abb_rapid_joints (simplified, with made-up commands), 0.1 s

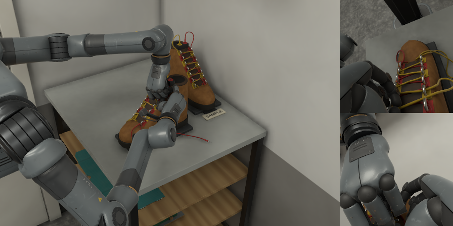R joints 16 29 -37 99 14 0 72, 625 -9 180, 31 90 -33, 85 -11 51, 3, tips 17 32 108, 25 60 108, 6 44 75, -13 40 67. L joints 71 23 -51 75 79 -99 -99, 622 5 181, 47 9 -88, 81 36 47, 0, tips 17 -38 107, 24 -52 109, 6 -45 64, -14 -43 57. Torso joints 664. Base. Camera -100 -944 951, 51 64 -58, 78 -62 0
T_ROB_R: MoveAbsJ [15.9,29.5,-36.5,98.8,13.9,-0.3,72.0], v10, fine, tool0;
T_ROB_R: g_MoveTo 3.4;
T_ROB_R: Set_thumb [17.5,32.0,107.8];
T_ROB_R: Set_index [25.1,59.7,108.5];
T_ROB_R: Set_middle [5.6,44.0,74.9];
T_ROB_R: Set_ring [-13.1,40.2,66.9];
T_ROB_L: MoveAbsJ [70.6,23.3,-51.4,75.3,78.8,-99.2,-99.3], v10, fine, tool0;
T_ROB_L: g_MoveTo 0.0;
T_ROB_L: Set_thumb [16.6,-37.7,107.0];
T_ROB_L: Set_index [24.3,-51.6,109.1];
T_ROB_L: Set_middle [5.6,-45.1,64.0];
T_ROB_L: Set_ring [-13.5,-42.6,56.9];
Set_torso [663.8];
Set_base [0.0,0.0,0.0];

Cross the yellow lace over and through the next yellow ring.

T_ROB_R: MoveAbsJ [16.0,29.5,-36.6,98.7,14.0,-0.2,72.1], v20, fine, tool0;
T_ROB_R: g_MoveTo 1.8;
T_ROB_R: Set_thumb [17.4,35.0,107.8];
T_ROB_R: Set_index [25.1,58.2,109.5];
T_ROB_R: Set_middle [5.6,43.3,74.3];
T_ROB_R: Set_ring [-13.2,40.2,67.1];
T_ROB_L: MoveAbsJ [70.7,23.2,-51.5,75.2,78.8,-99.2,-99.3], v10, fine, tool0;
T_ROB_L: g_MoveTo 0.4;
T_ROB_L: Set_thumb [18.5,-43.5,105.0];
T_ROB_L: Set_index [24.3,-44.6,104.2];
T_ROB_L: Set_middle [5.6,-45.1,63.9];
T_ROB_L: Set_ring [-13.3,-42.1,57.6];
